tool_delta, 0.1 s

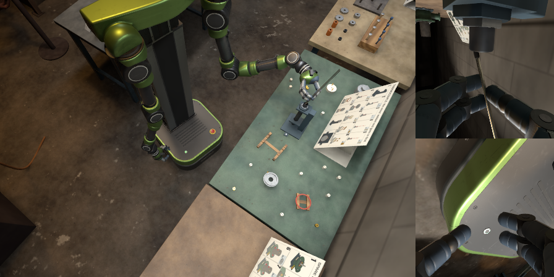R -327 1696 629, 39 84 37, -2 -40 92, 30, tips 0 -24 145, 12 23 146, -12 23 146. L 475 1022 658, -10 1 -100, 99 -3 -10, 0, tips 0 9 145, 12 -10 147, -12 -3 145. Base. Camera 2042, -2 92 40, 100 2 0

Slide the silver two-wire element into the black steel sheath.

R500500500500500500501t500500500i500500500m500500500 L519499500500501500500t500492497i500508497m500504498 B500500500
